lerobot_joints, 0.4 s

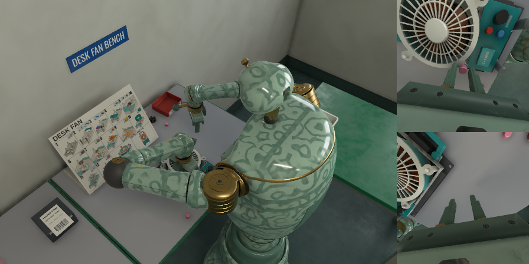R joints 61 27 -63 100 106 -130 54, 463 -122 108, 0 -2 -100, 83 -56 1, 34. L joints 95 29 -115 125 96 -83 32, 337 102 88, 0 0 -100, -100 0 0, 27. Torso joints 329. Base. Camera -190 639 1231, 42 -50 -76, -77 -64 0
{"right_j1.pos": 60.9, "right_j2.pos": 26.6, "right_j3.pos": -62.9, "right_j4.pos": 100.2, "right_j5.pos": 105.9, "right_j6.pos": -130.4, "right_j7.pos": 53.6, "right_grip.pos": 31, "left_j1.pos": 94.5, "left_j2.pos": 29.3, "left_j3.pos": -114.8, "left_j4.pos": 124.5, "left_j5.pos": 96.1, "left_j6.pos": -82.9, "left_j7.pos": 32.5, "left_grip.pos": 25, "t1.pos": 329.0, "forward.pos": 0.0, "left.pos": 0.0, "turn_left.pos": 0.0}

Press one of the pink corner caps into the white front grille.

{"right_j1.pos": 61.0, "right_j2.pos": 26.6, "right_j3.pos": -62.9, "right_j4.pos": 100.2, "right_j5.pos": 106.0, "right_j6.pos": -130.4, "right_j7.pos": 53.7, "right_grip.pos": 31, "left_j1.pos": 95.1, "left_j2.pos": 29.4, "left_j3.pos": -114.6, "left_j4.pos": 124.9, "left_j5.pos": 96.8, "left_j6.pos": -83.1, "left_j7.pos": 32.6, "left_grip.pos": 29, "t1.pos": 329.0, "forward.pos": 0.0, "left.pos": 0.1, "turn_left.pos": 0.0}
